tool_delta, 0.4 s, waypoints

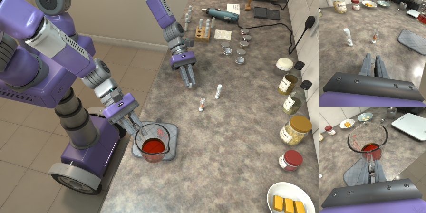R -76 560 349, 56 61 -56, -71 0 -70, 16. L 107 619 625, 28 53 -80, -94 0 -33, 16. Camera 664, -2 77 63, 100 3 0

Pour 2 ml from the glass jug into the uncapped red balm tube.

R500499497501501499484 L500500500500500500495
